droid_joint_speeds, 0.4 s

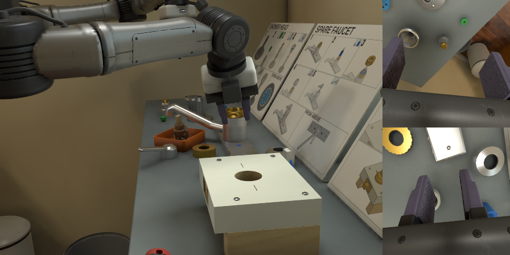R joints 77 56 -75 83 -81 72 -60, 611 -342 114, 20 40 -90, 98 -14 16, 33. L joints 95 26 -81 94 -85 97 6, 537 73 227, 3 -6 -100, -89 -45 0, 94. Torso joints 374. Camera 465 -1090 294, 8 96 -26, 99 -9 -4

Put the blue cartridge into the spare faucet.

[0.22, -0.47, -0.14, -1.25, -0.12, 0.65, -1.32, 0.65, 0.00, 0.00, 0.00, 0.00, 0.00, 0.00, 0.00, 0.00, 0.000]
